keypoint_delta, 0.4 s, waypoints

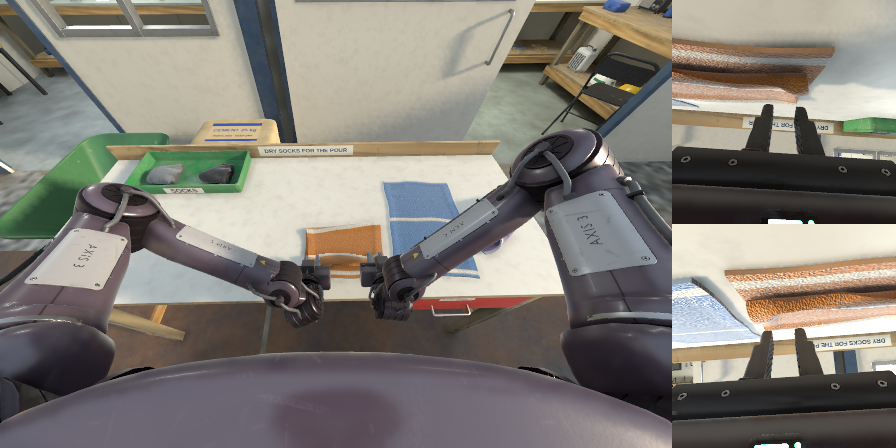R 118 610 312, -2 56 83, -100 0 -2, 22. L -72 610 302, -2 57 82, -100 -1 -2, 22. Base. Head 0 54. Camera 1484, 0 81 58, 100 0 0

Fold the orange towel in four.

R502443473499534471499534471 L501443473501535472501534472
